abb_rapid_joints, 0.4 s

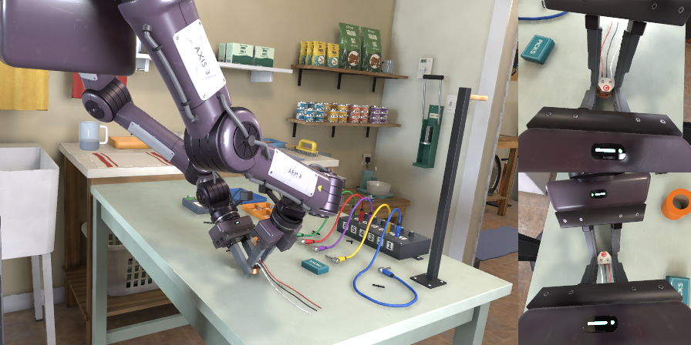R joints 27 -1 -19 44 -66 -48 -31, 458 25 44, -15 49 -86, 95 30 0, 25. L joints 23 29 -59 66 -34 3 16, 455 39 18, 21 -69 -69, -95 -30 1, 28. Torso joints 916. Base. Camera -64 -783 448, 52 83 -20, 85 -51 8
T_ROB_R: MoveAbsJ [27.5,-1.2,-18.8,43.6,-66.3,-47.6,-31.0], vmax, fine, tool0;
T_ROB_R: g_MoveTo 24.5;
T_ROB_L: MoveAbsJ [22.8,29.0,-58.8,66.1,-33.8,2.5,16.3], vmax, fine, tool0;
T_ROB_L: g_MoveTo 27.7;
Set_torso [916.3];
Set_base [0.0,0.0,0.0];

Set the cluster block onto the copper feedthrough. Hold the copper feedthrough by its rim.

T_ROB_R: MoveAbsJ [27.6,-1.2,-19.2,42.4,-65.1,-46.9,-32.1], vmax, fine, tool0;
T_ROB_R: g_MoveTo 0.0;
T_ROB_L: g_MoveTo 0.0;
